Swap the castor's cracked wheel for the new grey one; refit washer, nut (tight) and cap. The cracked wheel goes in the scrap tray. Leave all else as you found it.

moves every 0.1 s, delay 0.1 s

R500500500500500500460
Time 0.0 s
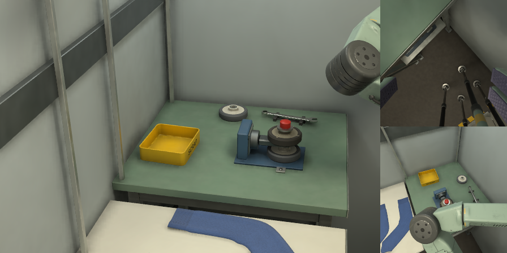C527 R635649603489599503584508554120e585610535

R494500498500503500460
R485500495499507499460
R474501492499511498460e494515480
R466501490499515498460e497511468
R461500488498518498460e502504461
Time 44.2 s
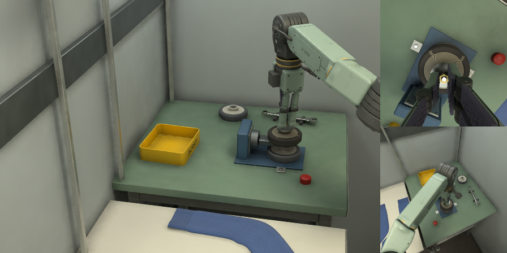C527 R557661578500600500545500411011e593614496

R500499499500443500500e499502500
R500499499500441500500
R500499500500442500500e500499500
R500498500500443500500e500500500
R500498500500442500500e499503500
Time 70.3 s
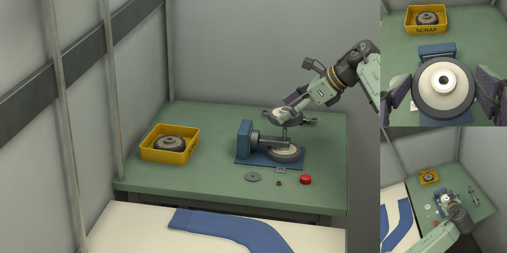C527 R558656577431567528538500593088e607625470

R501515500
R501513500
R501510500
R500507500
R500504500
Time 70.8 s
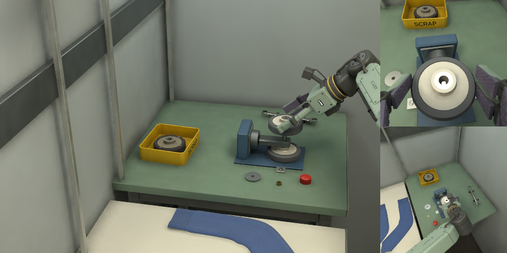C527 R558662577431567528538500593088e606628470

R500502500
hold
hold
R500506500500499500500
R500512500
R500514500
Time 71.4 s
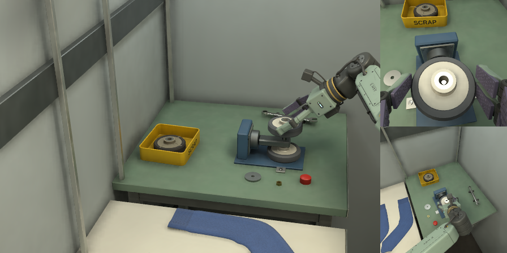C527 R558665578431567528537500593088e606629470

R500512500
R501510500
R501508500
R500504500
hold
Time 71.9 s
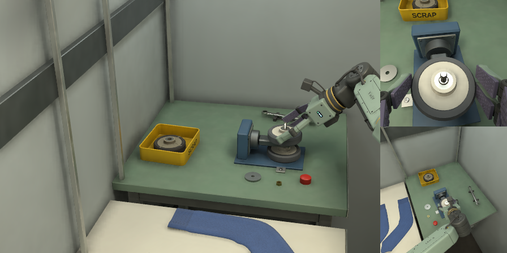C527 R558670578431567528537500593088e605632470

hold
R500502500499500500515
hold
R500500500
hold
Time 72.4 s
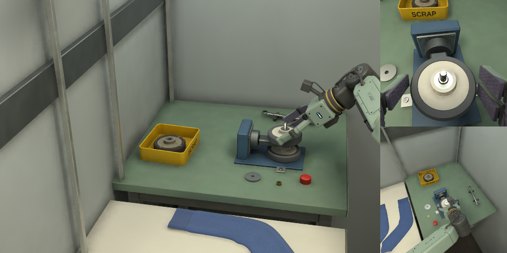C527 R558670578431567528537500593103e605631470

hold
hold
R500495500
R500487500
R500479499500500499460e505485501
R499474499499500498460e504483502
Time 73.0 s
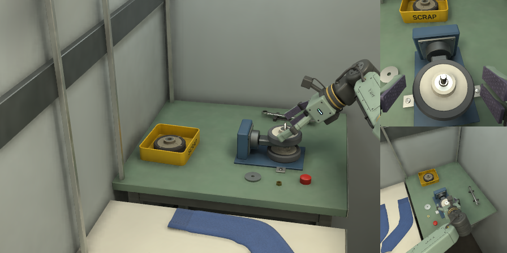C527 R558666577431567527537500593103e606628470

R496474496497500494460
R490478491495500489460
R482485483494500485500
R475493476494500483500
R471499471493500483500
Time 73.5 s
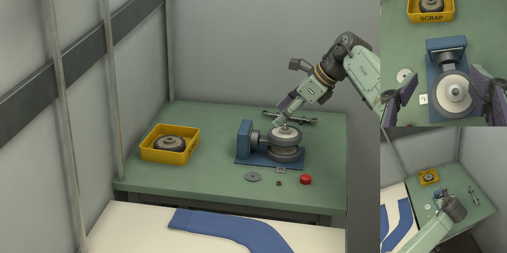C527 R552656571446582521537500593064e607623472

R469501469493500483500
R470503471493500483500
R472505473493500483500
R477511477492500483500
R483518482492499484500
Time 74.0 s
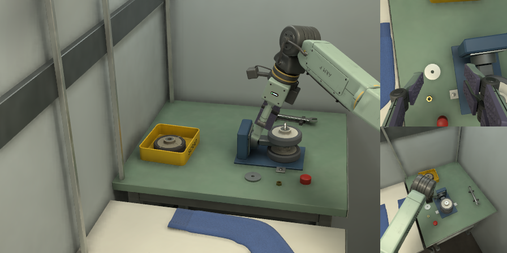C527 R537658556475596511538500593058e601622477

R489525488493499484500
R495530494494500486500
R498529497494500488500
R500521499496500492500
R501513500498500495500
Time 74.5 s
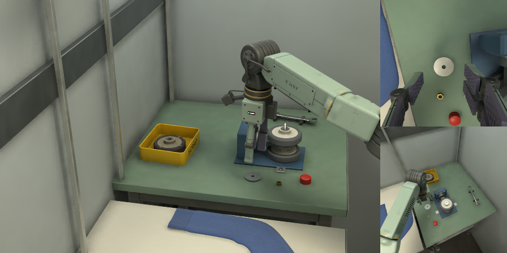C527 R534672553499600500538500593058e594626486

hold
hold
hold
R500509499
R500518499
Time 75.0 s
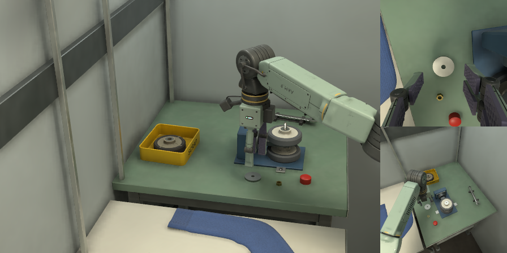C527 R534674553500600500538500593058e593627486

R500526500
R500526501
R501521500
R500513500500500501500
R500506500
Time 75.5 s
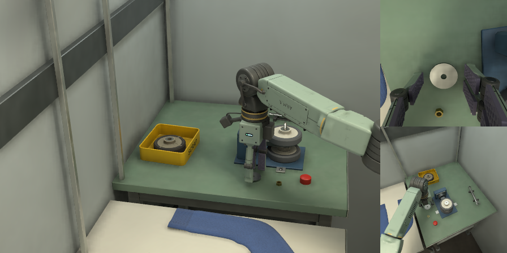C527 R534685553500600500538500593058e593632484

hold
hold
R500500500500500500460
R500500500500500500460
R500500500500500500460
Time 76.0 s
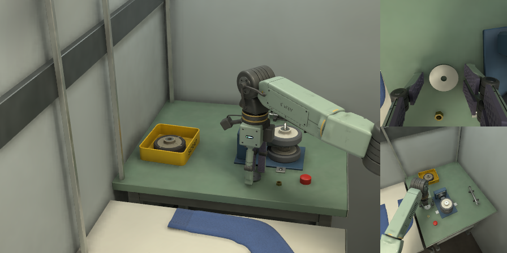C527 R535686553500600500538500593053e593632484

R500500500500500500460
R500500500500500500460
R500500500500500500490
R500500500500500500490
R500500500500500500490
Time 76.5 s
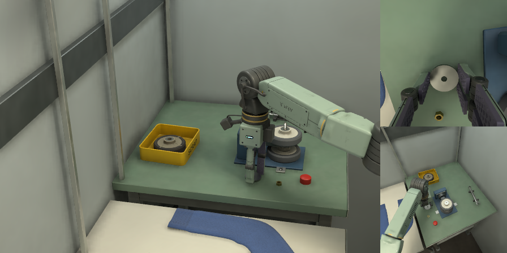C527 R534686553500600500537500593039e593632484

hold
hold
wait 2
R500490500500498500500
R500480500500495500500
R500467500500492500500e501487504
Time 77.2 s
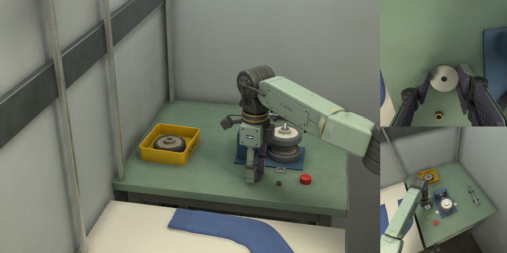C527 R534683553500600500536500593039e593630485

R501459501500489500500
R504454505500485500500
R509454510499483500500
R518464519499482499500
R525475527500482499500
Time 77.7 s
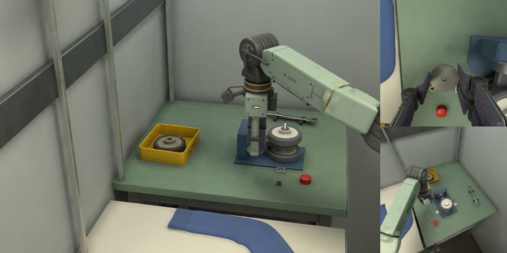C527 R537662556499600499512501599039e594619489

R531488534500483500500
R533496536500484500500
R533500535500486500500
R528500530501488499500
R520500521501491499500
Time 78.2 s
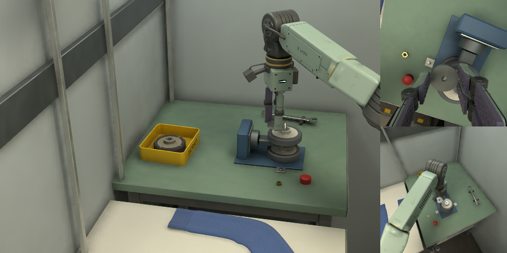C527 R553657573499600499484501599039e594612495

R513500513501495499500
R506500506500498500500
R502500502
hold
hold
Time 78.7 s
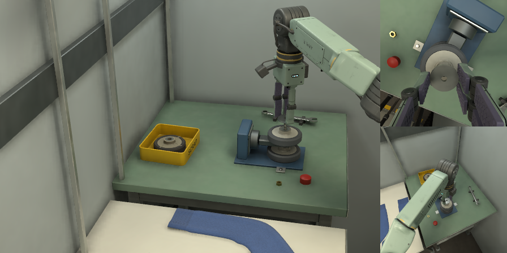C527 R558657578500600499477501597039e594611497

R499504500
R499508500
R500512499
R500512499501500500500
R500511500
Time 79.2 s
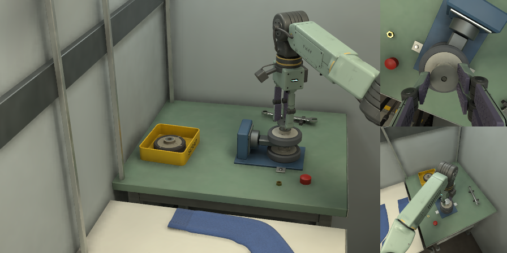C527 R557662578500600500477500597039e593612496

R500509500
R500505500
hold
hold
R500501500500500500515
hold
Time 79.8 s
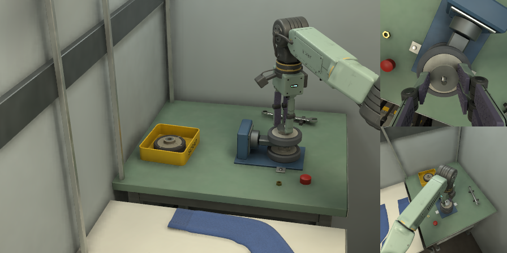C527 R557664578500600500477500597039e593614495

hold
hold
hold
hold
R500495500500500500473
R500487500500499500500
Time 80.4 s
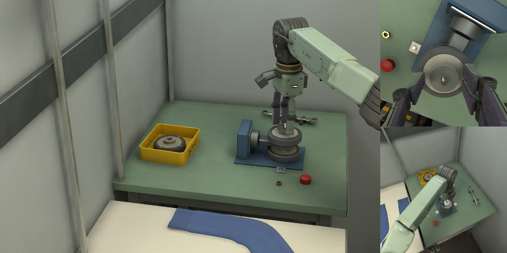C527 R557664578500600500477500597054e593613495

R499482495500495500500
R496483485500490500500
R494488474500485500500
R492494465500483500500
R491499460500482500500
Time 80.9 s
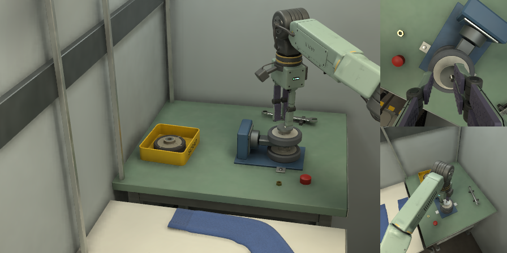C527 R556656570500600500462500593027e599609490

R490501458500482500500e516502475
R491502460500482499500e515504477
R492505465499483499500e509513480
R493512469499482500500e505518482
R495519478500482500500e505515485
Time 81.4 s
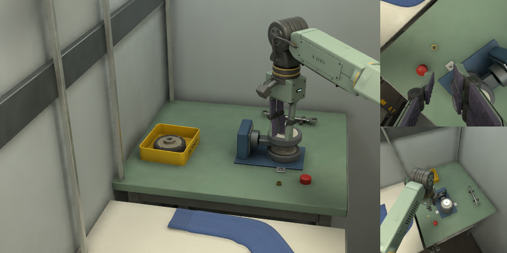C527 R551658550500600500435500576027e605614478

R497526485500483500500e505509489
R498530492499484500500e502509492
R499527497499487500500
R500521500500491500500
R500512500500495500500
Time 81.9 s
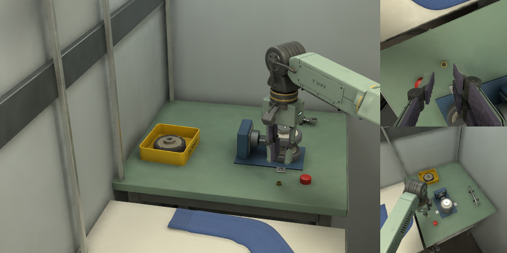C527 R550671544501600500416501555027e606619474

hold
hold
hold
R500504500500494500500
R500507500500488501500
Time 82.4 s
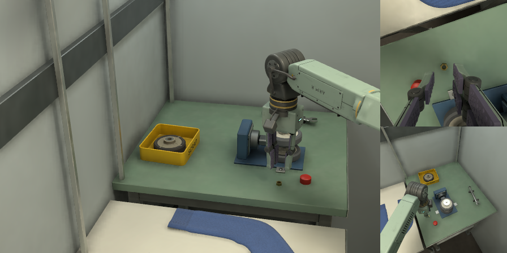C527 R550673545501600500414501550027e606619474

R500510500500485501500
R500510501500484500500
R500511500500483500500
R500512500500484500500
R501515500500487500500
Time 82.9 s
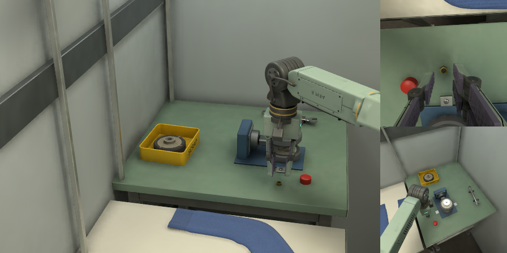C527 R550679545500600500403500524027e606618474

R500518501501490500500
R500516500
R500512500500498500500
R500505500
hold
